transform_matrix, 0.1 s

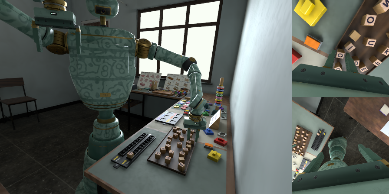R 385 -147 469, 0 0 -100, 0 -100 0, 110. L 371 458 32, -1 0 -100, -44 -90 1, 31. Base. Camera 965 6 437, -93 27 -24, 27 96 4
right matrix: 1.000 -0.001 -0.004 0.385 -0.001 -1.000 -0.001 -0.147 -0.004 0.001 -1.000 0.469; gripper: 0.110
left matrix: 0.896 -0.443 -0.015 0.371 -0.444 -0.896 -0.002 0.458 -0.012 0.008 -1.000 0.032; gripper: 0.031
base: 0.000 0.000 0.000

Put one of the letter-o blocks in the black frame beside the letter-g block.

left matrix: 0.896 -0.444 -0.012 0.371 -0.444 -0.896 0.000 0.459 -0.011 0.005 -1.000 0.028
